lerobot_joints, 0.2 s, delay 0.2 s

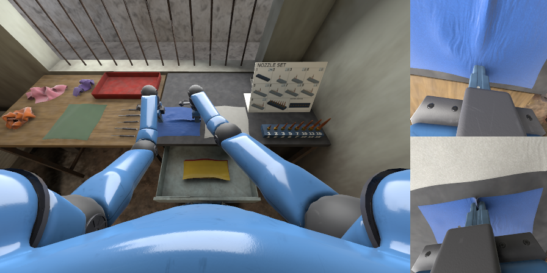R joints -25 55 34 1 -88 115, 656 51 854, 0 1 -100, -100 0 0, 3. L joints 7 40 62 -1 -102 -97, 654 287 854, 0 2 -100, -100 0 0, 0. Torso joints 636. Base. Head 0 58. Camera 97 0 1548, 53 0 -85, 0 -100 0
{"right_j1.pos": -24.6, "right_j2.pos": 54.7, "right_j3.pos": 33.9, "right_j4.pos": 0.6, "right_j5.pos": -88.3, "right_j6.pos": 114.7, "right_grip.pos": 3, "left_j1.pos": 6.6, "left_j2.pos": 39.8, "left_j3.pos": 62.3, "left_j4.pos": -1.4, "left_j5.pos": -102.0, "left_j6.pos": -96.6, "left_grip.pos": 0, "t1.pos": 636.0, "forward.pos": 0.0, "left.pos": 0.0, "turn_left.pos": 0.0, "pan.pos": 0.0, "tilt.pos": 58.0}

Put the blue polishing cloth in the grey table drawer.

{"right_j1.pos": -24.5, "right_j2.pos": 55.0, "right_j3.pos": 32.9, "right_j4.pos": 0.7, "right_j5.pos": -87.6, "right_j6.pos": 114.5, "right_grip.pos": 2, "left_j1.pos": 6.7, "left_j2.pos": 40.1, "left_j3.pos": 63.1, "left_j4.pos": -0.9, "left_j5.pos": -103.1, "left_j6.pos": -96.7, "left_grip.pos": 43, "t1.pos": 635.7, "forward.pos": 0.0, "left.pos": 0.0, "turn_left.pos": 0.0, "pan.pos": 0.0, "tilt.pos": 58.0}
